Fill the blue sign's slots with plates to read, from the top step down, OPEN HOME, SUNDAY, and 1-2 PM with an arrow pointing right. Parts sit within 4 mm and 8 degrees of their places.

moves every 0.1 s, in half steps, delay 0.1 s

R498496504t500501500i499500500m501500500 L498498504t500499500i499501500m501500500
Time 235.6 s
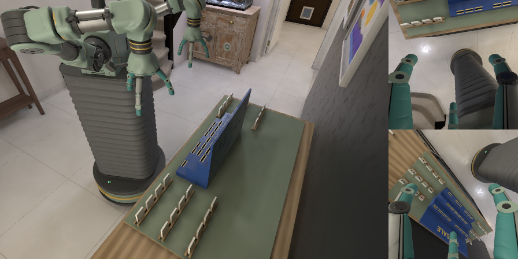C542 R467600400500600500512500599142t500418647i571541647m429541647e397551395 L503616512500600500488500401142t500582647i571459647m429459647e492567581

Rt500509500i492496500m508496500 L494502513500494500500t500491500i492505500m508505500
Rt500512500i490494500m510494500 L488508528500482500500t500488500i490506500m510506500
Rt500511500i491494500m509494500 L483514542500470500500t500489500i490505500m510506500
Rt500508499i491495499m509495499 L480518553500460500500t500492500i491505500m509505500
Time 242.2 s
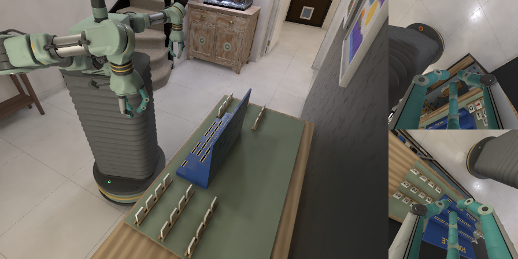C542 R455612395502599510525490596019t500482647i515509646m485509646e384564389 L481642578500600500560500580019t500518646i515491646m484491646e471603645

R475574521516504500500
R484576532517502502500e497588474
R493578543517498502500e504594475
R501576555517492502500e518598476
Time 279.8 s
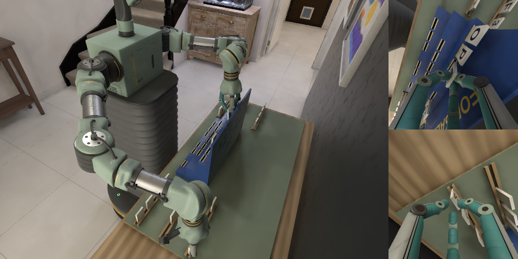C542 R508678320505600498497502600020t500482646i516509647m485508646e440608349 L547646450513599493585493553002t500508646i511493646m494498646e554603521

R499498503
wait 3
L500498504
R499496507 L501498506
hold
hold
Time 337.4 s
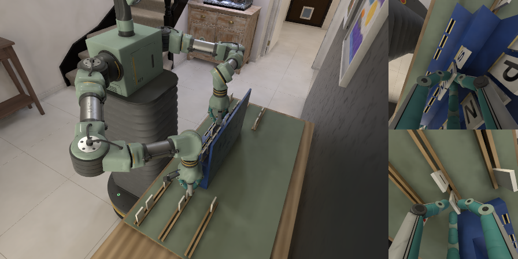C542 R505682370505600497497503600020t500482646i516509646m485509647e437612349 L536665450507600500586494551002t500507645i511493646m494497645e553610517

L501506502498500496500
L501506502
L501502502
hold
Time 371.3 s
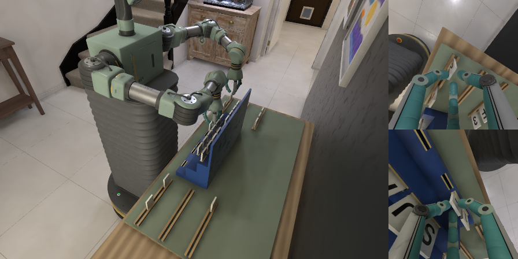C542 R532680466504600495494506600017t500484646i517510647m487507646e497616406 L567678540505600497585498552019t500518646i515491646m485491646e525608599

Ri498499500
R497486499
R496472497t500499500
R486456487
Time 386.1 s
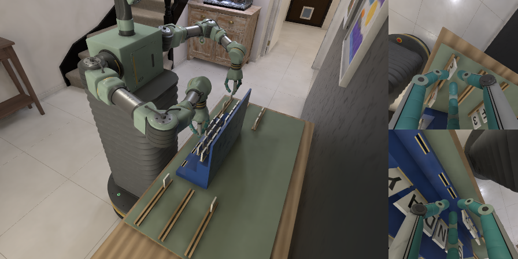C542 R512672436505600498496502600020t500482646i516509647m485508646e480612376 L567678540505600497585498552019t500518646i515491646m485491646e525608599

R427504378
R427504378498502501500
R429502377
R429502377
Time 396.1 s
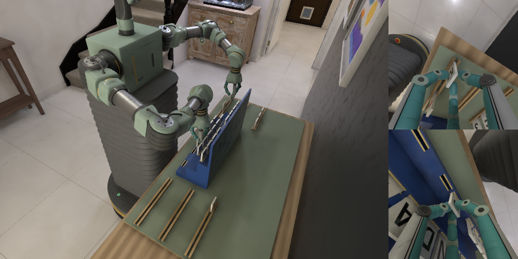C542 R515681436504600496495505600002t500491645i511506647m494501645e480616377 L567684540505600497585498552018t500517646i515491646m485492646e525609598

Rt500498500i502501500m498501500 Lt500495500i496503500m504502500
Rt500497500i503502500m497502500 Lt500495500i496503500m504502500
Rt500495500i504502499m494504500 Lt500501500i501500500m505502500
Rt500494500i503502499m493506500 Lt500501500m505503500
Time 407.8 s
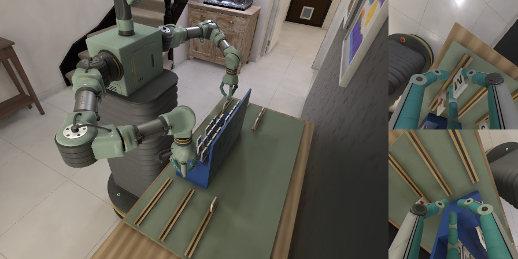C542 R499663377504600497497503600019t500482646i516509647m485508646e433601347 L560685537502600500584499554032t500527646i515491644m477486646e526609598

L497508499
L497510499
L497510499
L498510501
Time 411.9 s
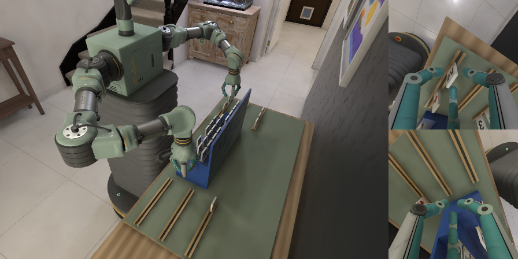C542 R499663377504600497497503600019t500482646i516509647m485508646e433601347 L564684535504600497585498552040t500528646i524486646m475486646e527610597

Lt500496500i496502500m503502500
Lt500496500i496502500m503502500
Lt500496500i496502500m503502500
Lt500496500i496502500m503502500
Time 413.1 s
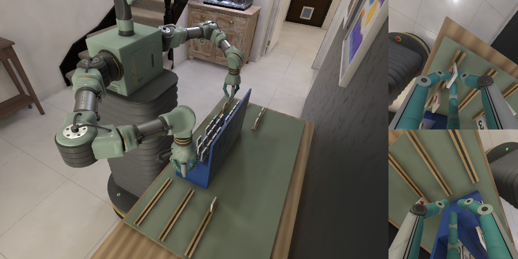C542 R499663377504600497497503600019t500482646i516509647m485508646e433601347 L564684535504600497585498552013t500514646i512493647m486492646e527610597

Lt500501500m504502500
Li500500499m504502500
Lm505502500
Lm505503500
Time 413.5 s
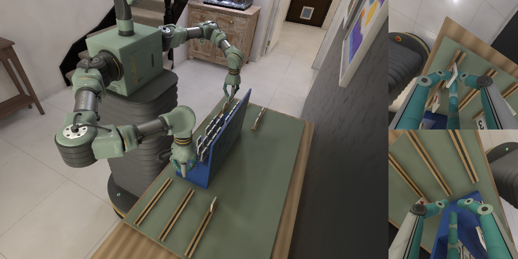C542 R499663377504600497497503600019t500482646i516509647m485508646e433601347 L564684535504600497585498552010t500514647i512493647m489494647e527610597

Lm505503500
Lm506503499
Lt500495498i493504497m507503496
Lt500490495i487507493m512506491
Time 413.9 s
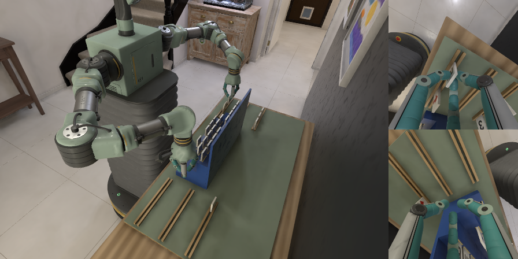C542 R499663377504600497497503600019t500482646i516509647m485508646e433601347 L564684535504600497585498552008t500514647i513493647m493497648e527610597

Lt500487493i482510489m516508487
Lm515507489
Lt500490495
Lm515506491
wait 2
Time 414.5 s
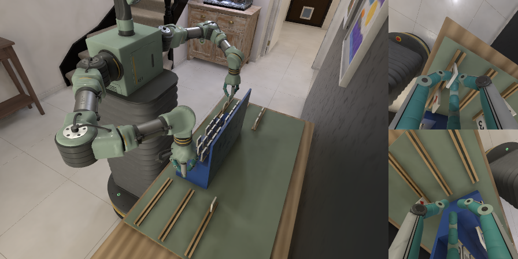C542 R499663377504600497497503600019t500482646i516509647m485508646e433601347 L564684535504600497585498552002t500509645i511495646m494499645e527610597

hold
L499496498
hold
hold
hold
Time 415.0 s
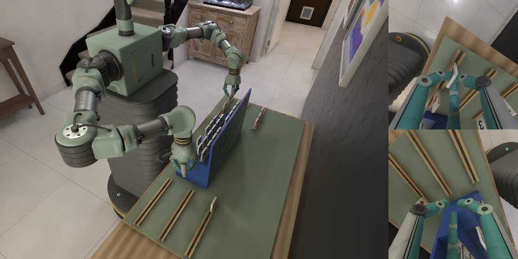C542 R499663377504600497497503600019t500482646i516509647m485508646e433601347 L564684535504600497585498552002t500509645i511495646m494499645e527610597

R499500498 L497494499
R507504487 L497484499
R519510472 L496470497
R540520451 L488452491
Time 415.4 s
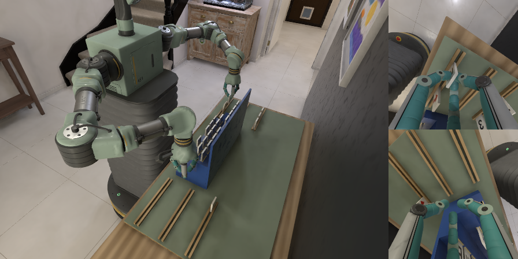C542 R499664376504600497497503600019t500482646i516509647m485508646e433601347 L564683535504600497585498552002t500509645i511495646m494499645e527610597

R558528435 L475442479
R580534429 L450446459
R594536431 L427458437e525492475
R600534441 L410474414
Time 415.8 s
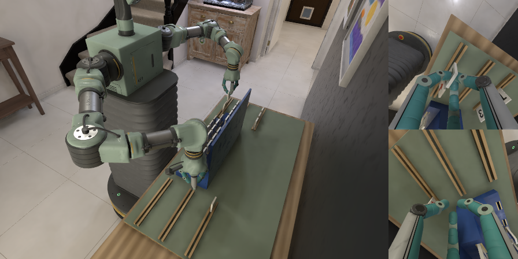C542 R509669366504600497497503600019t500482646i516509647m485508646e438603348 L560675531505600497585497552002t500509645i511495646m494499645e527608597

R593534454 L405486401
R576532468 L405492392
R555530479499502498500 L408496384
R532524487 L412496379
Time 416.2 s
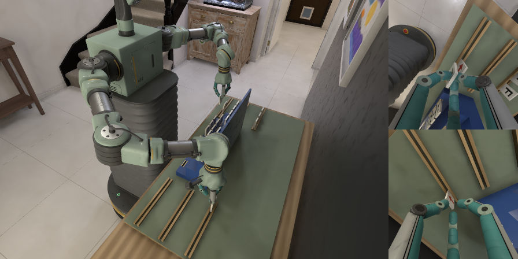C542 R524674359504600497497503600019t500482646i516509647m485508646e451606354 L545673515505600498585497552002t500509645i511495646m494499645e535609588

R515518494 L417496377
R505512497 L422496374
L424496373
L428498371e545522328
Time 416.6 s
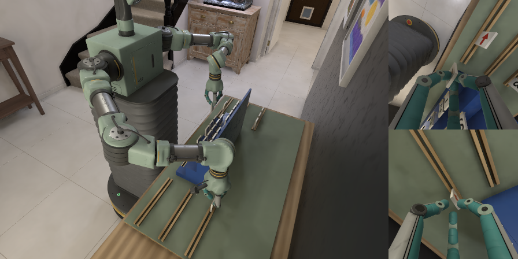C542 R528678357504600497498503600019t500482646i516509647m485508646e455609356 L532673495505600498585497552002t500509645i511495646m494499645e546614567

R498500501 L429498370
L433498368497500499500
L436498369
L437498368
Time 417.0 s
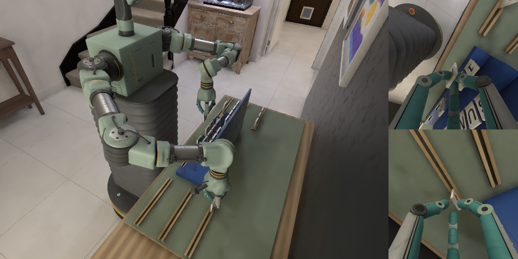C542 R528678357504600497498503600019t500482646i516509647m485508646e455609356 L521673474505600497585497552002t500509645i511495646m494499645e553617539

L440498369
L445498366m514505491
L450500366
L458500368
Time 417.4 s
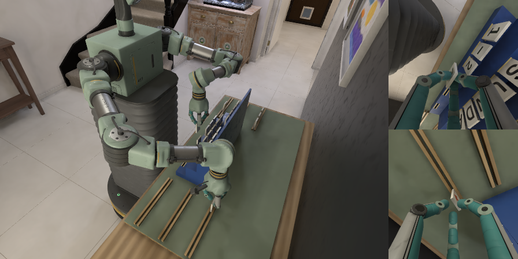C542 R528678357504600497498503600019t500482646i516509647m485508646e455609356 L512673452505600497585497552002t500509645i511495646m494499645e551619513

L465502378
L480506400
L490508423
L500508450
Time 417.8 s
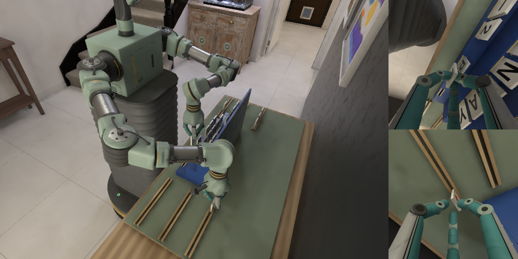C542 R528679357505600497498503600019t500482646i516509647m485508646e455609356 L507674432505600497585497552002t500509645i511495646m494499645e544619493

L505506468
L507504483
L505502493499498498500
hold
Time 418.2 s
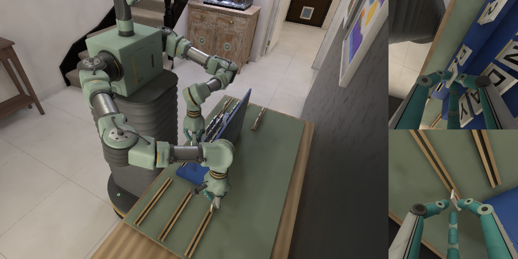C542 R528678357504600497498503600019t500482646i516509647m485508646e455609356 L508675426505600497585497552002t500509645i511495646m494499645e542620488

hold
L499498503
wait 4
R499496507 L499498507
Li484510490
hold
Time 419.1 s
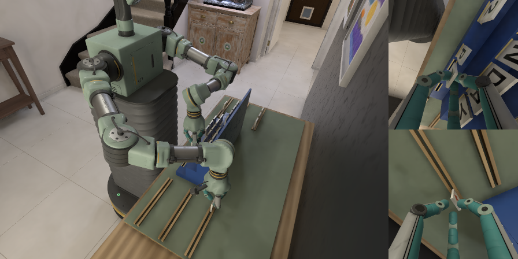C542 R528678357504600497498503600019t500482646i516509647m485508646e455609356 L508676426506600497585497553002t500509645i511495646m494499645e541620488

hold
hold
L499498503
R499500503 L499502503504502498500
R500506504502498499500 L499506503507502496500
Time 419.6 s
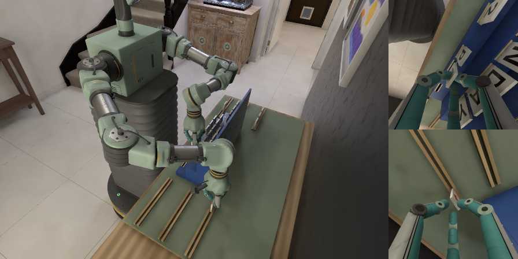C542 R528678358505600497498503600019t500482646i516509647m485508646e455609356 L508676427506600497585497553002t500509645i511495646m494499645e542620488

R501510506 L498508501
R500512504 L498510501505500497500
R500512504 L499510503
R500512504 L499512503
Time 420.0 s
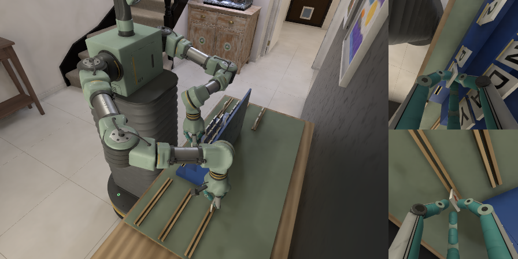C542 R528680358505600498497502600019t500482646i516509647m485508646e455610356 L508677427507600500585494552002t500509645i511495646m494499645e541619486

R498512505 L501510502
R497512504 L503510501
R497510504 L503508501
R498506501 L503508501
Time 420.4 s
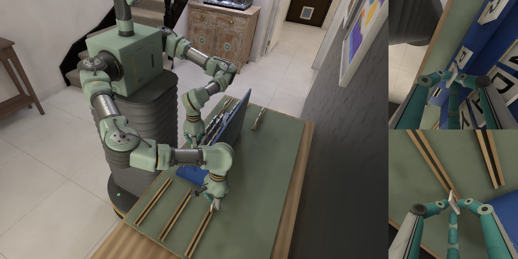C542 R528683358505600498497502600019t500482646i516509647m485508646e455612356 L509679426507600501585493552002t500509645i511495646m494499645e540621486

L503506501i483509490m514505492
R499498503
hold
hold
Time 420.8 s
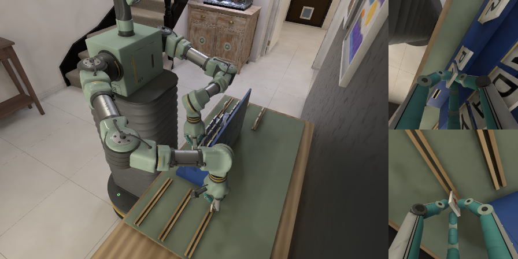C542 R528684358505600498497502600019t500482646i516509647m485508646e455612356 L509681426507600501585493552002t500509645i511495646m494499646e540621486

hold
Rt500505500i495497499m504498500 Lt500494497i488507494m510504495
Lt500498499i496502498m503501498
Ri495497500 Lt500501500i501500500m499500500
Rt500505500i496498500m504498500 Lt500502500i502499500m498499500
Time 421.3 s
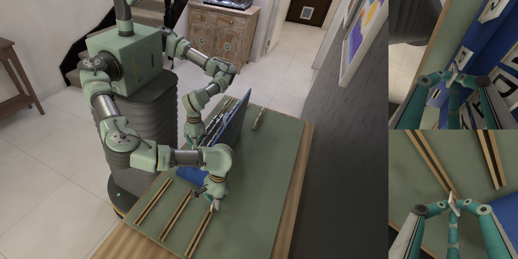C542 R528684358505600498497502600013t500486646i513507646m487507646e455612356 L509681426507600501585493552003t500510645i512494646m494499646e540622486

Rt500505500i500501500m504498500 L499498503t500503500i502499500m497498500
Rt500499500m504498500 Lt500504500i503498500m496497500
Rm505498500 Lt500506500i504497499m492494500
Rm505498500 Lt500504501i502498500
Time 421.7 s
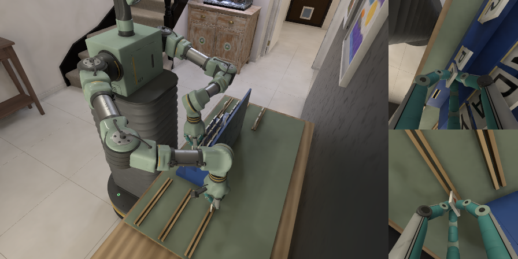C542 R528684358505600498497502600009t500489647i512507647m490505647e455612356 L509681426507600501585493552009t500513645i514493647m491497646e540622486

Rt500499500m503499500 Lt500503501i500499500m495496501
Rt500506498i493496497m506497496
Rt500511495i487492492m512494491
Rt500514493i482490489m516491488 Lm500499500
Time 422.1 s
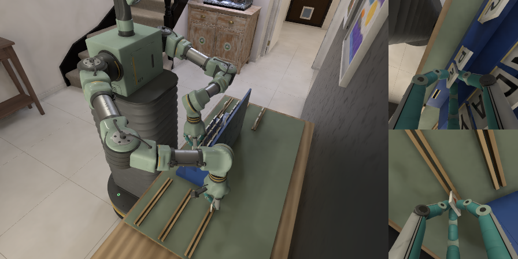C542 R528684358505600498497502600008t500487646i513507647m493504647e455612356 L509681426507600501585493552019t500517646i516491646m485492646e540622486

R499494503i483491490m514493490 L499494503
R499484503t500510495 L499482503
R497468504m514494491 L499466507
R489450506 L503446521
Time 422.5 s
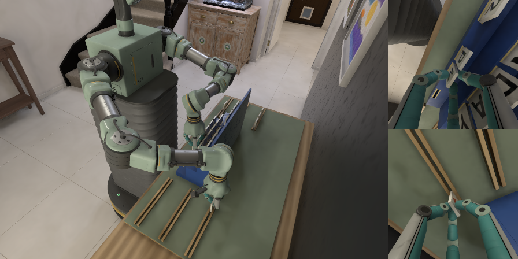C542 R528683358505600498497502600002t500491645i511506646m494502645e455612356 L509680426507600501585493552019t500518646i516491646m485491646e540621486

R477436512 L507436542
R448432526 L517434573499500503500
R421436538 L526440598
R396448552 L534448618500500504500
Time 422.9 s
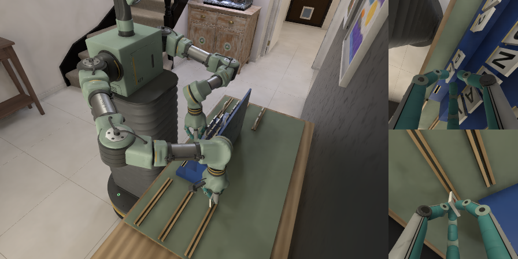C542 R525675359505600498497502600002t500492645i511506646m494502645e452607354 L510672431507600500585494552019t500518646i516491646m485491646e544615490

R387458564 L538452625
R385468574 L537456628502500504500
R392476586 L537456628500500504500
R404488600 L538458629
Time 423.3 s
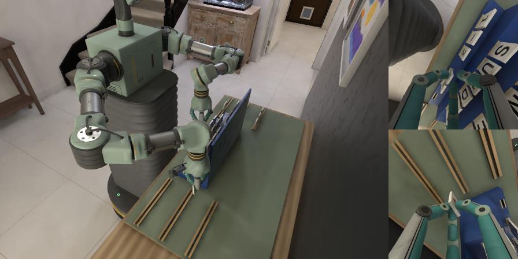C542 R508668368505600498497503600002t500492645i511506646m494502645e438604349 L516664450505600500585495552019t500518646i516491646m485491646e551611509

R421498614 L540456628500500504500
R445512625 L540458628500500504500
R469520631500500500500 L540458628501500506500
R491526626e580524525 L540458628
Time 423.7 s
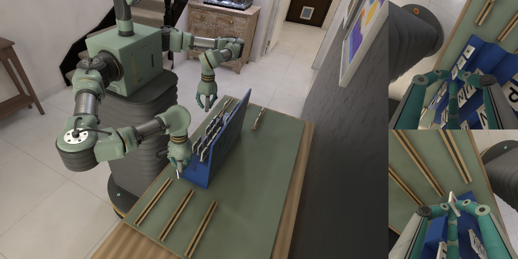C542 R494667385505600498497503600002t500492645i511506646m494502645e433605347 L523657470503600500585498552019t500518646i516491646m485491646e554607532

R504528612 L538456625502500504500
R514528585 L533460616
R519526560 L528464603501500502500
R520520532 L522470583
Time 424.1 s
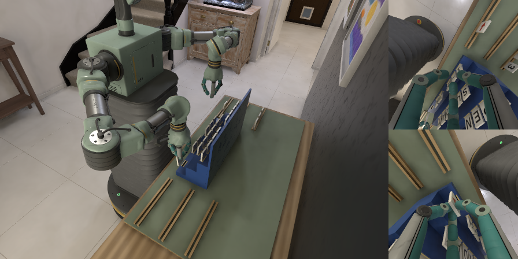C542 R494672403506600497497503600002t500492645i511506646m494502645e446609351 L529651491501600500585500552019t500518646i516491646m485491646e551602556

R517514514 L518476563501500502500
R511508503 L511484542
L505488527
R502500499 L501492515
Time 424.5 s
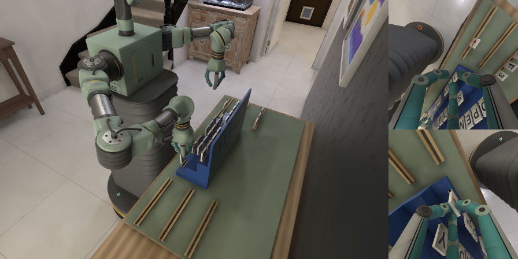C542 R497675408505600497497503600002t500492645i511506646m494502645e451611354 L533647502500600500586500552019t500518646i516491646m485491646e546599570

L500494509
Ri484491490
Rm514495492
hold
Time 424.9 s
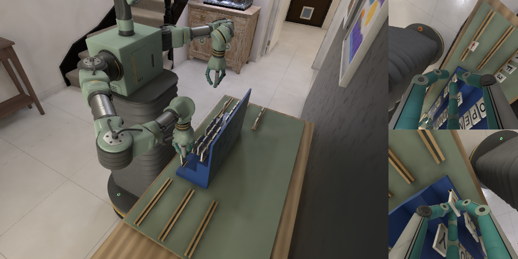C542 R498675408505600498497503600002t500492645i511506646m494502645e451611354 L533646505499600500586500552019t500518646i516491646m485491646e545599573

hold
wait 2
R497498499 L496498497
R498500496
L496498497
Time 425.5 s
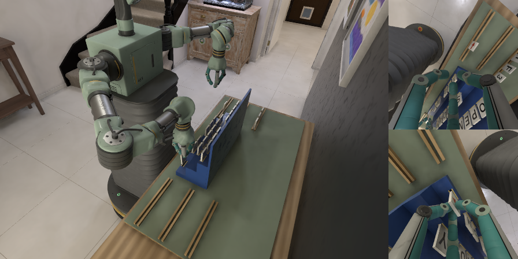C542 R498675407505600498497503600002t500492645i511506646m494502645e451611354 L533646504500600500585500552019t500518646i516491646m485491646e545599572

hold
hold
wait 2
R499502503496502502500
R502506504495502503500
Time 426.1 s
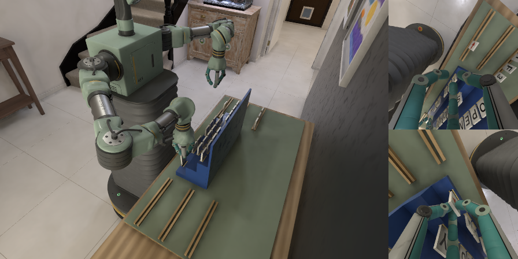C542 R498676407505600498497503600002t500492645i511506646m494502645e451612354 L533646504500600500585500552019t500518646i516491646m485491646e545599572

R502510504493502504500
R501510502
R499512503
R500512500
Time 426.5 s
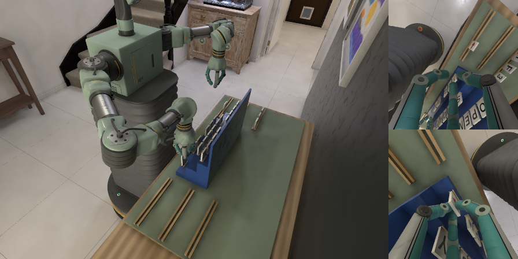C542 R498677407503600494498506600002t500492645i511506646m494502645e453612355 L533646504500600500585500552019t500518646i516491646m485491646e545599572

R500512500
R501510497
R503508496
R503508496
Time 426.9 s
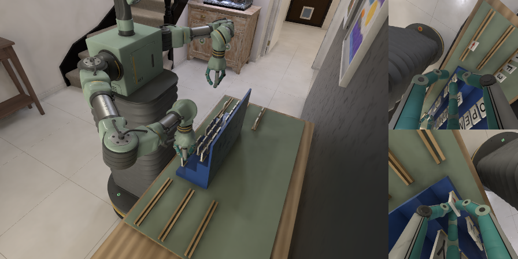C542 R499680407503600494498506600002t500492645i511506646m494502645e454613356 L533646504500600500585500552019t500518646i516491646m485491646e545599572

Rm514493491
hold
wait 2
Rt500508496i485492492m512495492
Rt500501499i493496496m503499497
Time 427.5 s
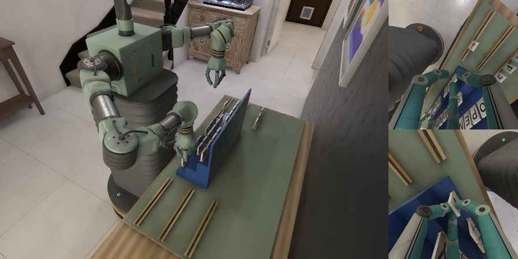C542 R499681407503600494498506600002t500491645i512506646m494502645e454614356 L533646504500600500585500552019t500518646i516491646m485491646e545599572

Rt500493501i501501500m494505501
Rt500491501i504503500m491507501
Rt500491502i504503501m490508502
Ri504503501
Rt500498501i502501501m497502501
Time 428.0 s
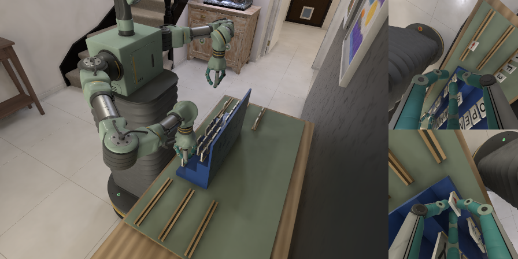C542 R499681407503600494498506600019t500482647i515508646m485508646e454614356 L533646504500600500585500552019t500518646i516491646m485491646e545599572

hold
R498492501t500501500i499500500m501499500
R498478501
R493456499
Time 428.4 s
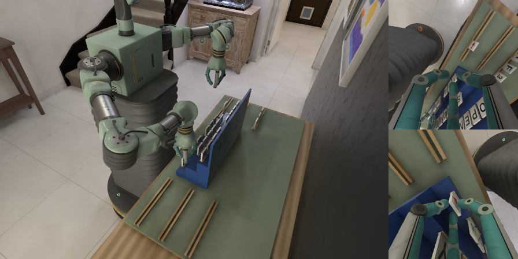C542 R499680407503600494498506600021t500482647i516509647m484509647e454614356 L533646504500600500585500552019t500518646i516491646m485491646e545599572

R482434496502500499500
R463418486503500501500
R440412473504500503500
R422408461505500504500
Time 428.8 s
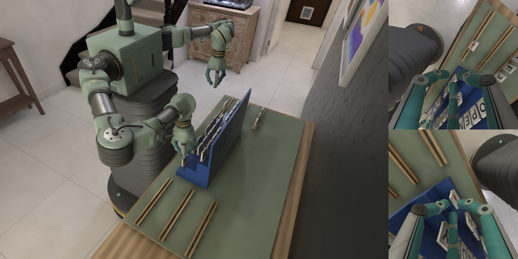C542 R496670406503600495498505600020t500482647i515509647m484509647e452609354 L533646504500600500585500552019t500518646i516491646m485491646e545599572

R412408455507500505500
R412412455
R419420460506500503500
R432434466
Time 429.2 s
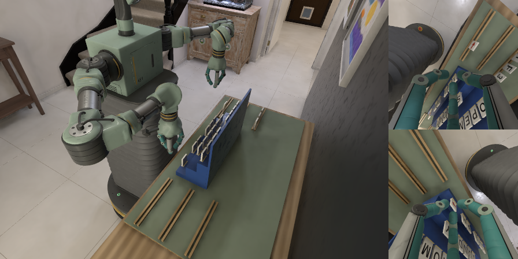C542 R483656399501600498498502600020t500482647i515509647m485509647e437600348 L533646504500600500585500552019t500518646i516491646m485491646e545599572

R445446475
R461460483
R474472489
R483482493
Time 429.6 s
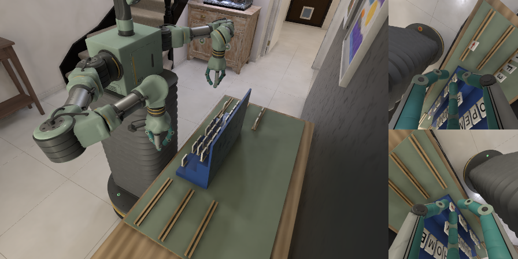C542 R474648394501600500498500600020t500482647i515509647m485509647e425595346 L533646504500600500585500552019t500518646i516491646m485491646e545599572

hold
R495494498
R496496500
hold
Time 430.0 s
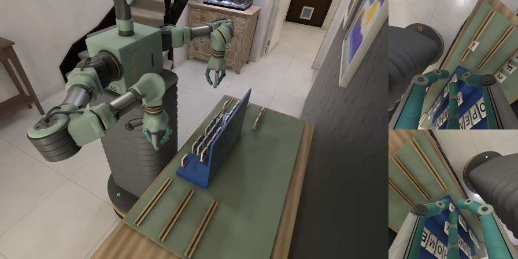C542 R473646394501600500498500600020t500482647i515509647m485509647e422594346 L533646504500600500585500552019t500518646i516491646m485491646e545599572

hold
hold
hold
hold
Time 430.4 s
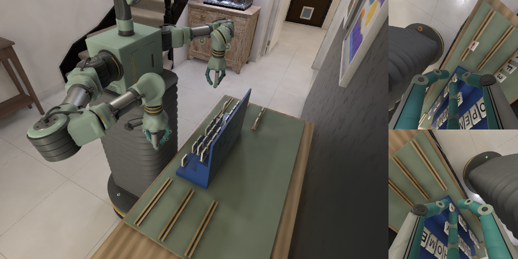C542 R473646394501600500498500600020t500482647i515509647m485509647e422594346 L533646504500600500585500552019t500518646i516491646m485491646e545599572

hold
hold
hold
hold
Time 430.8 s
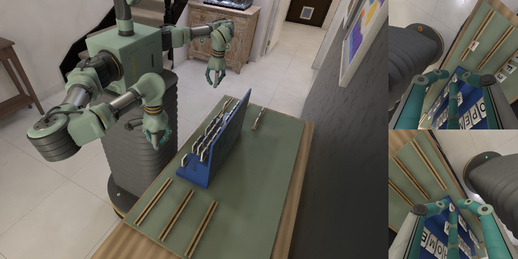C542 R473646394501600500498500600020t500482647i515509647m485509647e422594346 L533646504500600500585500552019t500518646i516491646m485491646e545599572

done
